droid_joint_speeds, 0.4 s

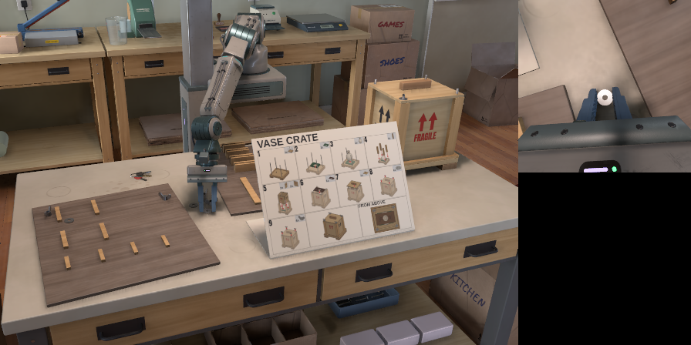R joints 111 80 -18 50 38 32 -36, -288 -679 19, -11 -37 -92, -97 25 2, 23. Torso joints 607. Base. Camera -598 -1981 776, 30 85 -44, 94 -33 1

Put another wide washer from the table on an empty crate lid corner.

[-0.05, -0.51, 0.03, 0.55, -0.03, -0.03, -0.10, 0.83, 0.000, 0.000, 0.000, 0.000]
